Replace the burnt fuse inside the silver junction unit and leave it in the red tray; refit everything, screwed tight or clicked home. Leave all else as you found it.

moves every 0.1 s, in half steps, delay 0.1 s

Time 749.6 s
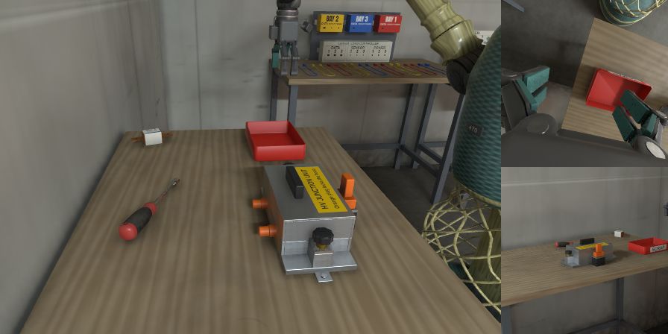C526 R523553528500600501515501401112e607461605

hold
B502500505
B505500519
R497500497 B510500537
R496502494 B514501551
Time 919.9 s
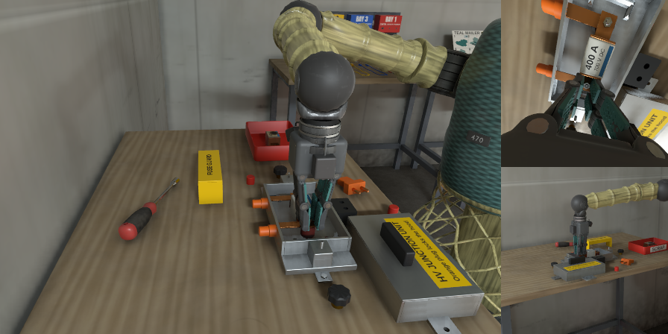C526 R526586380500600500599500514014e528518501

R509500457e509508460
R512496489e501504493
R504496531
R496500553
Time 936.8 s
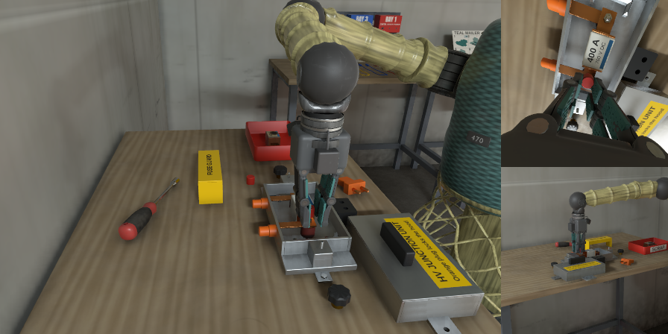C526 R526582378500600500599500513018e530516499

R503516500
R501512499
R501506499
R500502500
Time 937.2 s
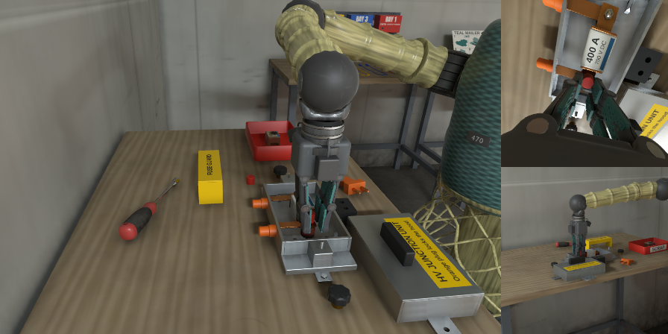C526 R526585378500600500599500513018e529517499

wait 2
R500510500
R500518500e494518497
R500526500e494518500
R500530500e494516500
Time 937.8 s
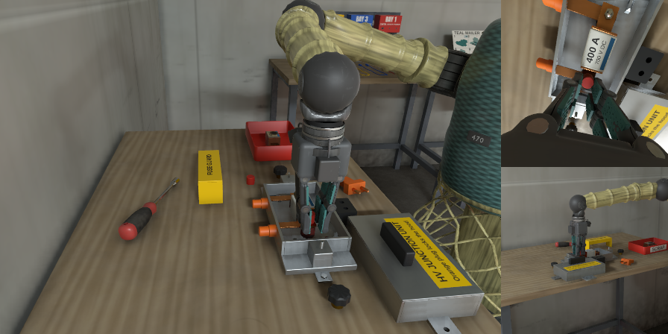C526 R526586378499600500599501514018e529517499

R500532500
hold
hold
R500516500
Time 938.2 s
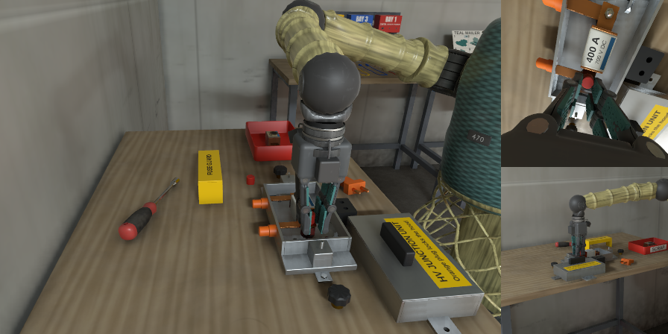C526 R526586378499600501599501513018e529517498

R500502500
R500496500
R500494500
R500492500
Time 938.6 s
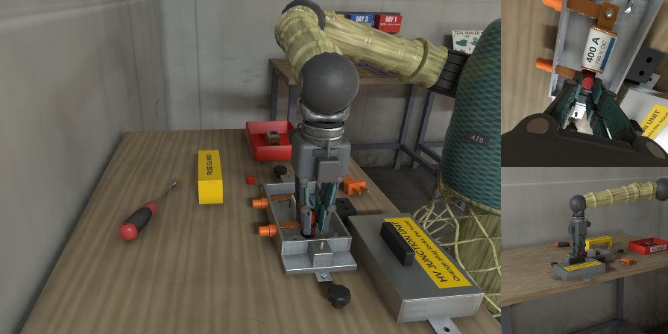C526 R526586378500600500599500513018e529517499

hold
hold
R500496500
R501500499500500500515
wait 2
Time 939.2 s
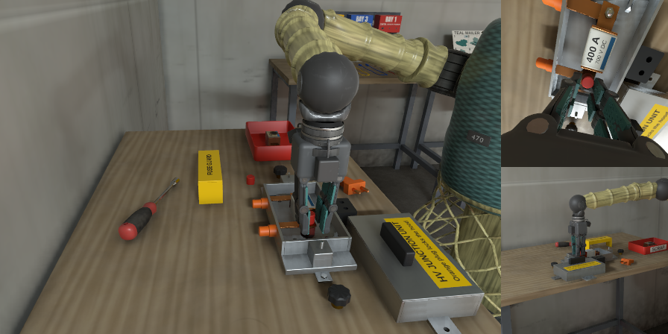C526 R526585378500600500599500513032e529517499

hold
R500496503
R496476510e499494510
R489456525500500500511e499486526
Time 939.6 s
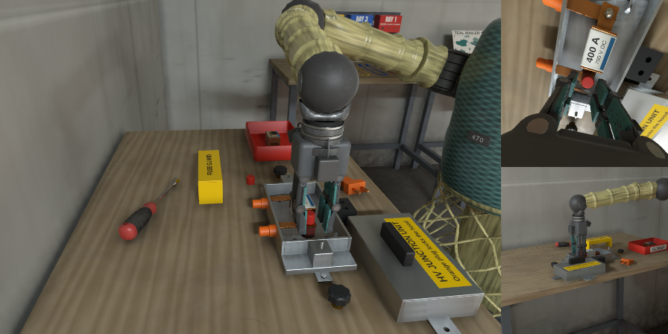C526 R526585378500600500599500513033e529517499

R476462556e493484556
R462480587e486492584
R454492602e485496597
R452498605e487502598
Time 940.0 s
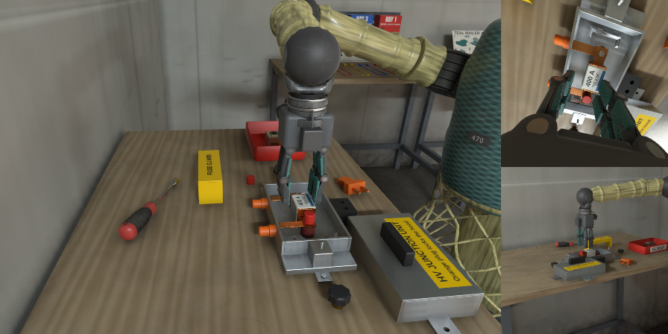C526 R520578392500600500599500513044e528514511

R454500602e491506597
R454502602e495508595
R454500602e499508594
R454502602e502510591
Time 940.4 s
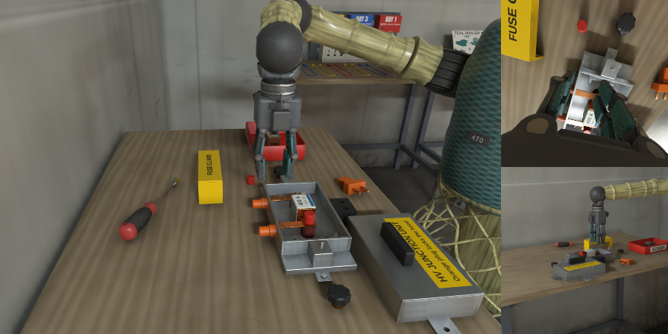C526 R510578414500600499599500513044e526515532

R456510600e505514588
R460522593e506518580
R471530565e503518554
R486536533e500518527
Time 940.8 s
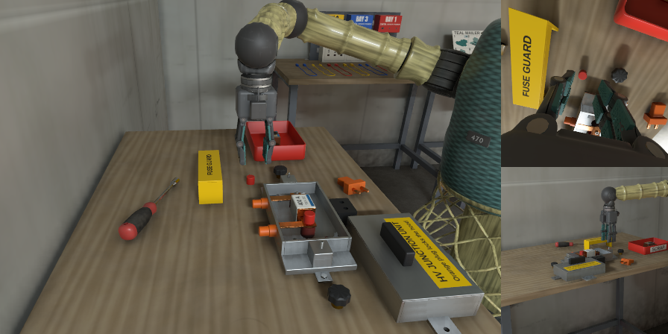C526 R500581435500600499599500513044e526518552

R495528512
R499514504
R499504501
hold
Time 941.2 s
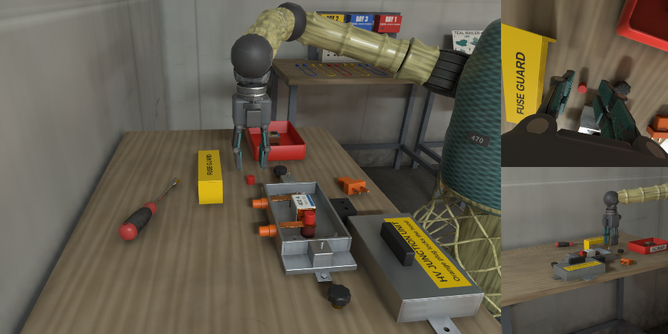C526 R499586438500600500599500513044e526521556

R501500499
hold
hold
hold
R500518497500500500493
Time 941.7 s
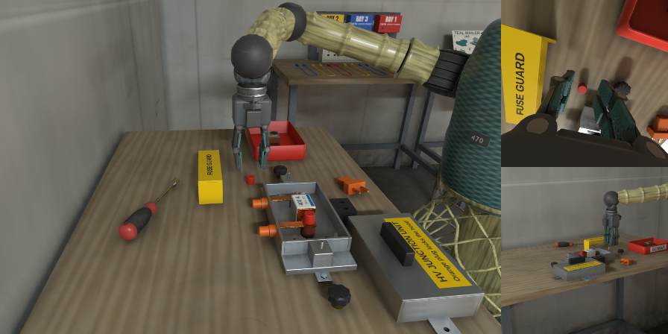C526 R499586438500600500599500513044e526521556

R500538497
R499544499e494520497
R500536500e494520497
R501520499
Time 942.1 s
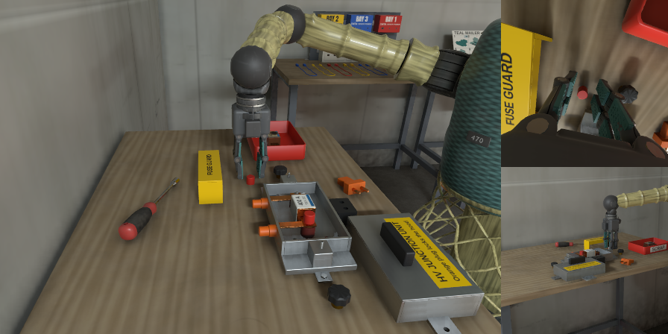C526 R498593438500600500599500513037e526523556

hold
hold
R501498501500500500472
hold
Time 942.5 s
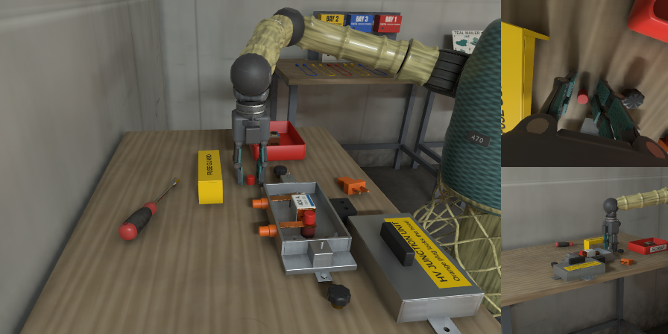C526 R499595438500600500599500513037e525525555

hold
R501500499
hold
hold
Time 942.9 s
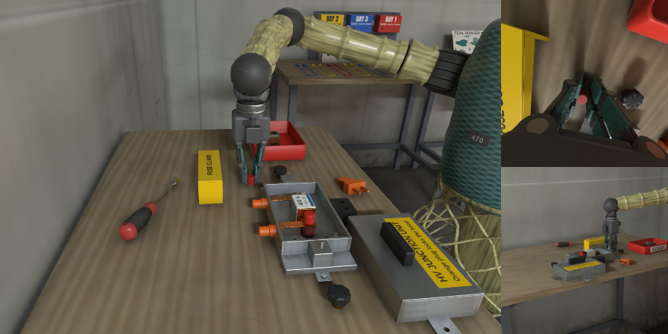C526 R499595438500600500599500513018e525525556

R501478499
R504452493
R516432479e503474484
R528428463e503470470
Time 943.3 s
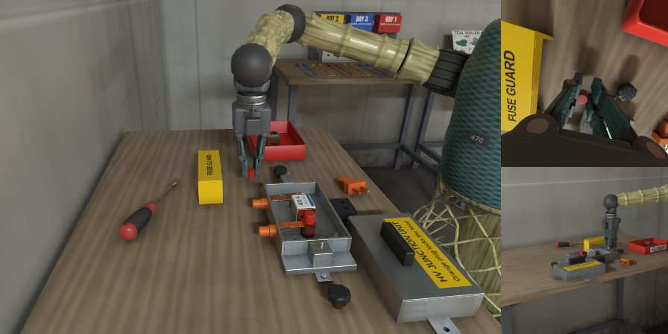C526 R499589437500600499599500513018e526522555

R540442447e502468456
R550456435e500472443
R557474428e499476435
R557486425e499484435
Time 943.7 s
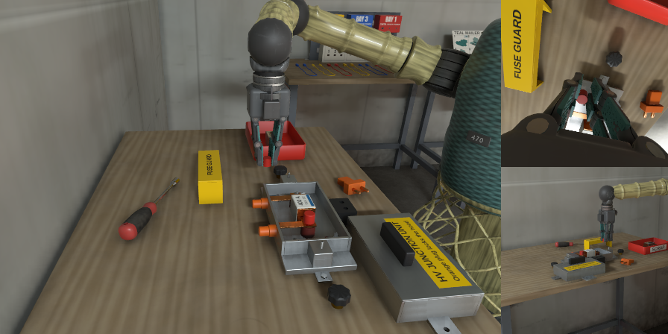C526 R509577425500600500599500513018e526516547

R558502426e498492434
R553514432e498498436
R536524454e498506458
R516528479e496512480
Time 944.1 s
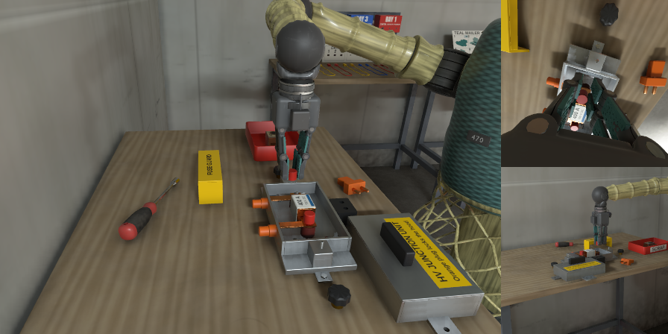C526 R520578410500600500599500513018e526513532

R505522494e497510494
R503512500e499506499
hold
R500500500
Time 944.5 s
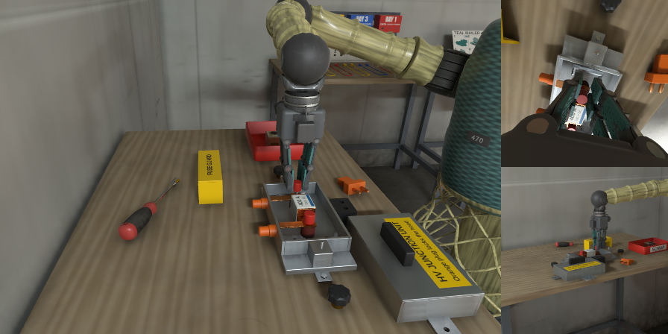C526 R522582409500600500599500513018e526515530

hold
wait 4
R501506499
R503514500500498500500
R501516501
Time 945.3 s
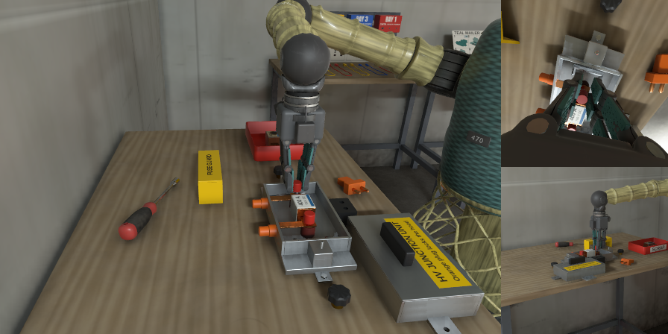C526 R522583409500600500599500513018e526515530

R500512500
R500506500
R500504500
hold
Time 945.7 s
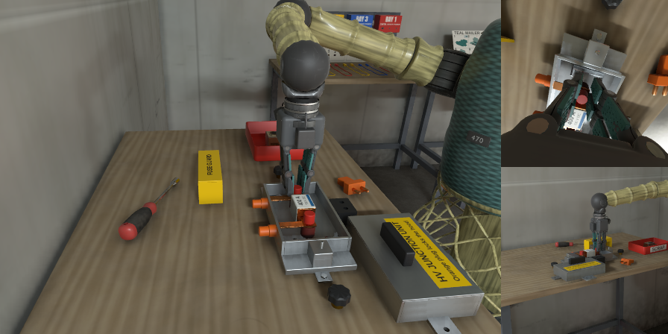C526 R522585409500600500599500514018e525516529

hold
R500510500
R500518500
R500526500e496514496
R500530500e494520495
R500530500e497512494
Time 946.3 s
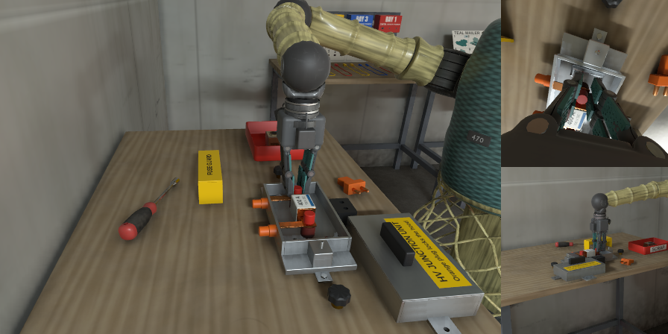C526 R522586409500600499599500514018e525516530

Re498510493
hold
hold
hold
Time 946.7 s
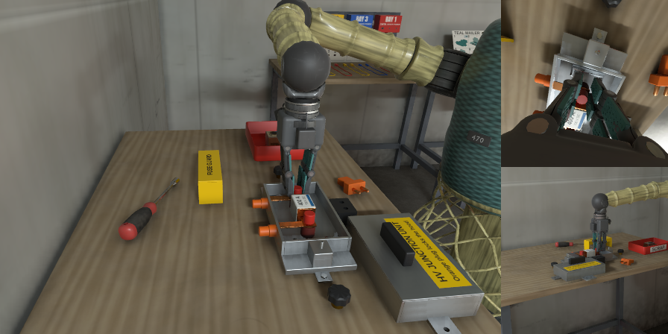C526 R522586409500600498599501514018e525517530

R500514500
R500502500
R500496500
R500494500
R500492500
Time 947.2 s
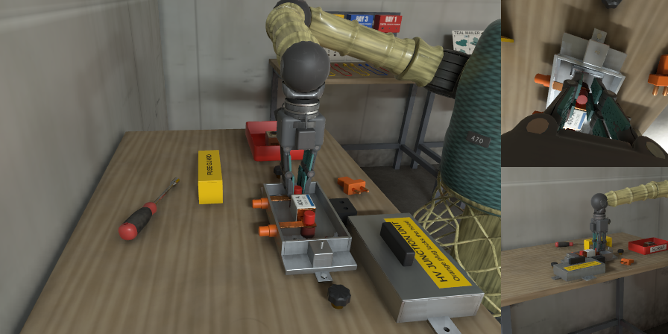C526 R522586408500600500599500514018e525516529

hold
hold
R500496500
R501498499500500500515
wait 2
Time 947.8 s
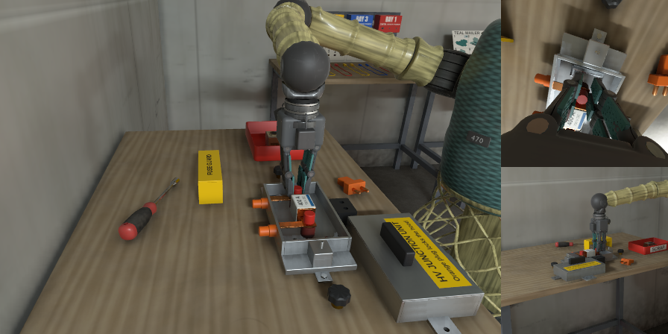C526 R522586408500600500599500514020e525516529

R500502500
R500498500
R494478503e500496503
R485458508500500500537e502490510
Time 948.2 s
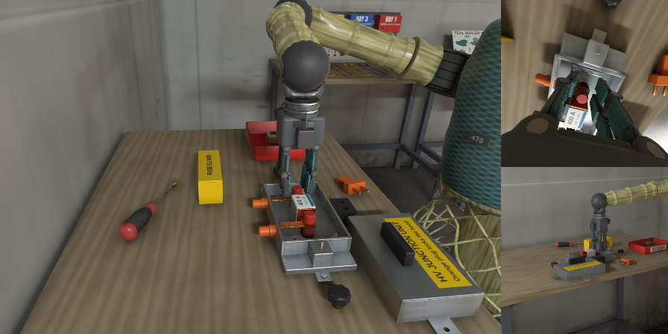C526 R522585408500600500599500514033e525515529

R456458522e503492521
R428470535e501498528
R412486541e499506531
R409494542e497512527
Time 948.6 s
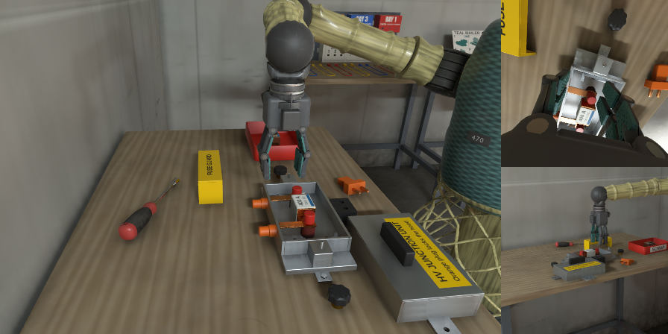C526 R513577413500600500599500514071e526514533

R409500542e497514524
R407502543e497514521
R409502544e497512516
R414500541e498510511
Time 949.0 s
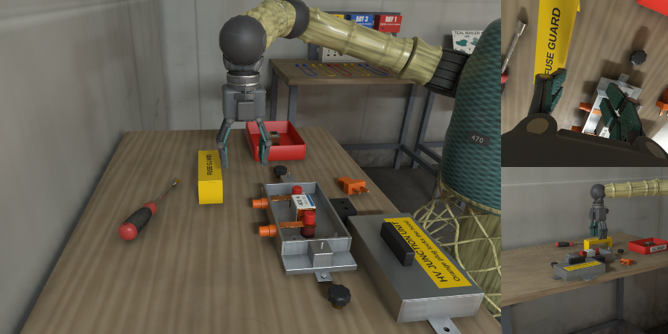C526 R492576422501600500599499514070e525517539

R434500532500502503500e497508506
R454500521e499506504
R475500513
R489498506
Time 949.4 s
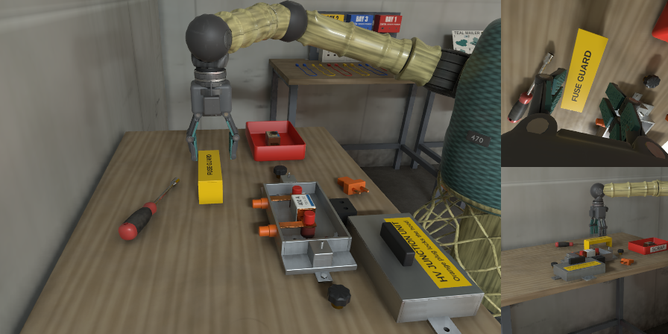C526 R477577429501600500599499514070e525519541

R496498502501500501500
hold
hold
R501500499
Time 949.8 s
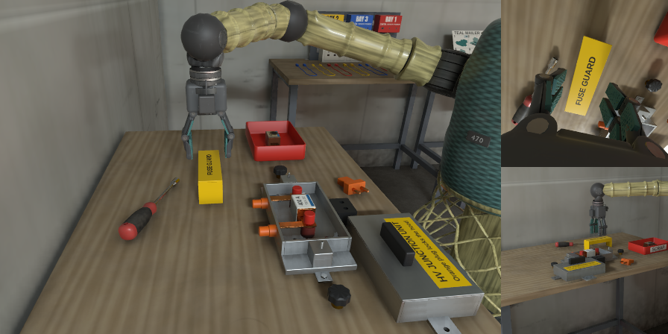C526 R476577430500600500599500514070e525519541

hold
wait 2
R500524500500500500497
R499548499
R499556499e493528502
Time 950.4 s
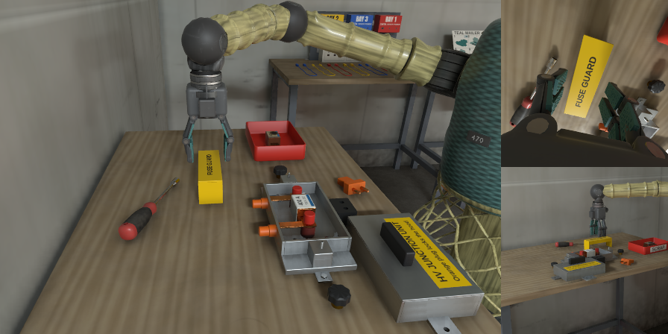C526 R476580430500600500599500514067e525520541

R501546499e493528502
R501524499e497512500
R501506499e500504503
Re500502503
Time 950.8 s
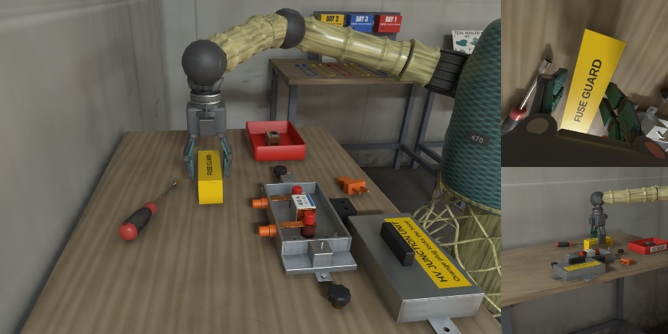C526 R475588429500600500599500514067e523524541

hold
hold
R500498500500500500471
hold
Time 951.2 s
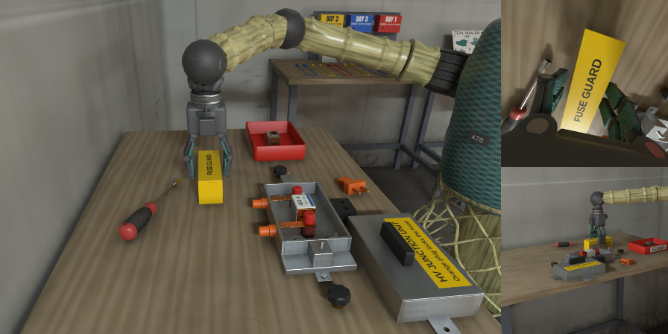C526 R475588429500600500599500514067e523525541

hold
hold
hold
hold
R504476498
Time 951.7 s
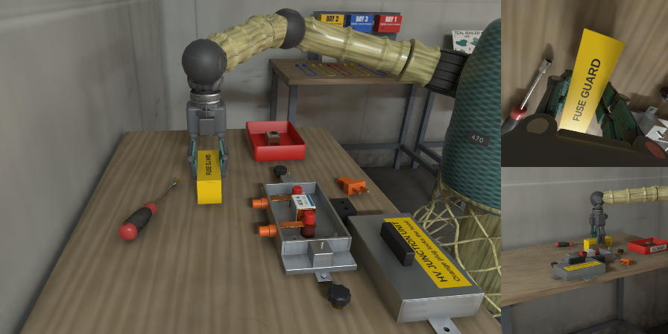C526 R475588429500600500599500514049e523524541

R508450494
R525430482
R544426467e508468483
R561438453
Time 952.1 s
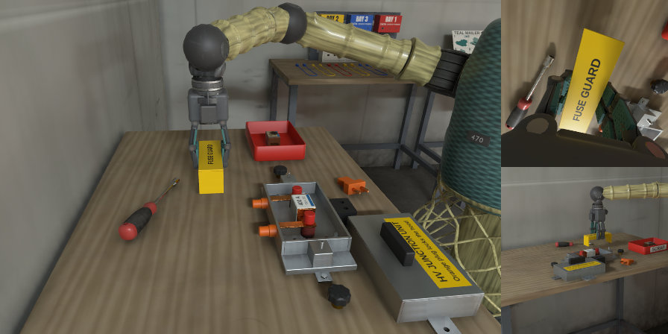C526 R478579428500600500599500514049e524519540

R571456445
R576472439e507476463
R580482438e504486460
R580490438e505488459
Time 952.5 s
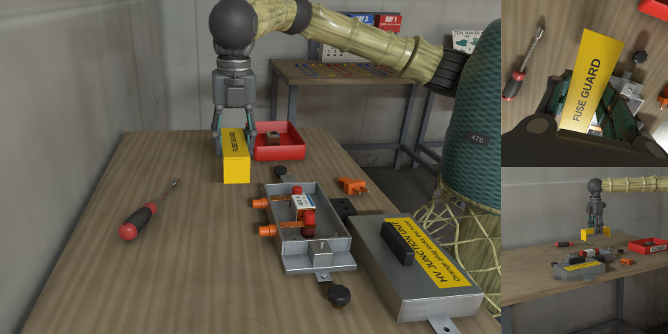C526 R492569417500600500599500514049e526513533

R580496438e505488456
R582504439e506488454
R579512439e505494453
R575528444e502506453
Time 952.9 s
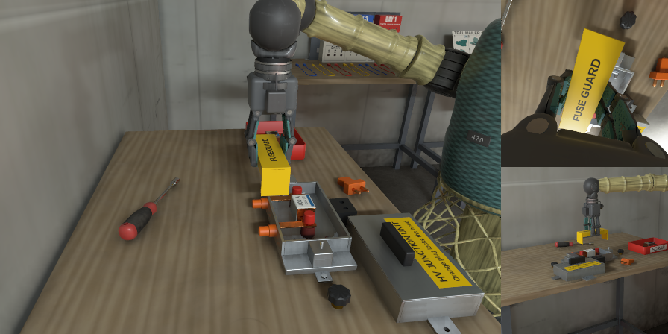C526 R510568404499600500599500513049e527510524

R564544450e501512457
R542548468e499516472
R518538486e497516489
R504524498
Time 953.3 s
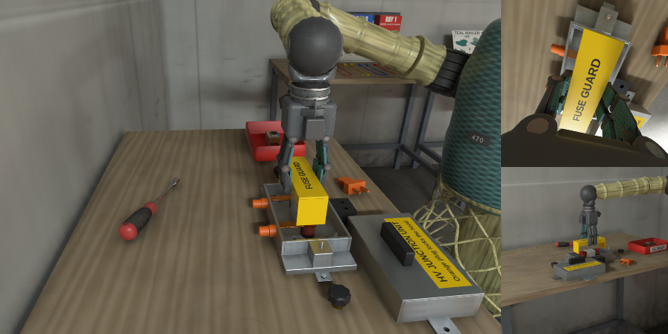C526 R523576394500600501599500514049e528512515

R500514500
R500506500
hold
hold
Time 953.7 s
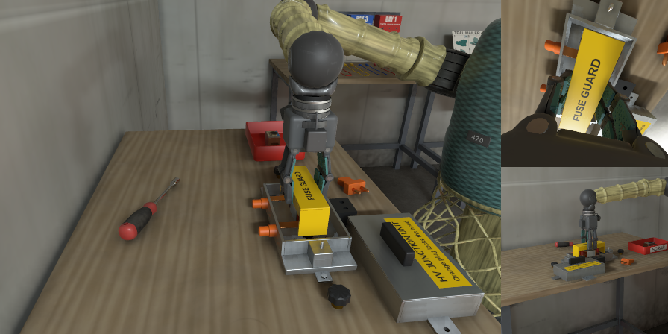C526 R524580393500600500599500514049e527514514

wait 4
R503506500
R503514500
R503518500
R501514499
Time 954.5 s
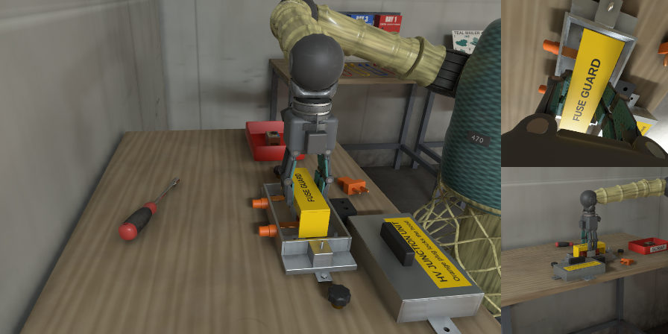C526 R524582393500600500599500514049e527514514

hold
R500500500
hold
hold
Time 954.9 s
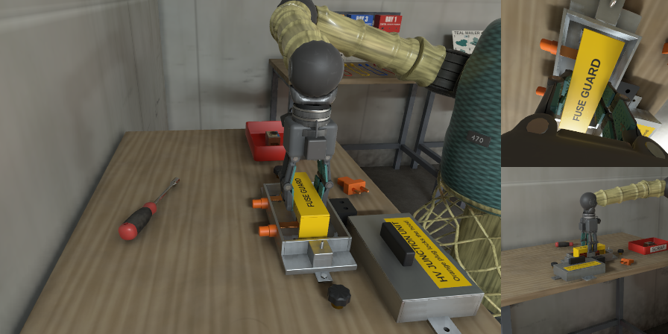C526 R524584393500600500599500514049e527515514

hold
R501508499
R501514499
R500512500
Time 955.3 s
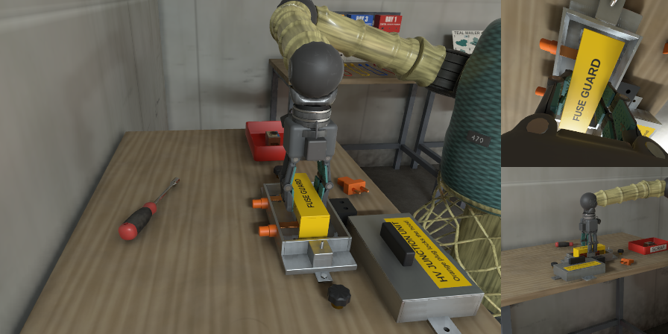C526 R524585393500600500599500514049e527515514

hold
hold
R500502500500500500515
hold
hold
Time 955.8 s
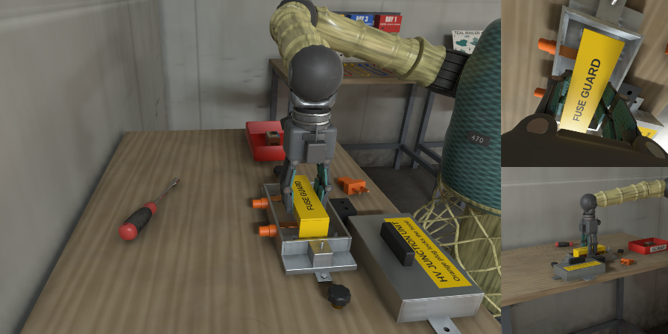C526 R524585393500600500599500514052e527515514

hold
R501488501e499502501
R500466500e501494501
R514448488
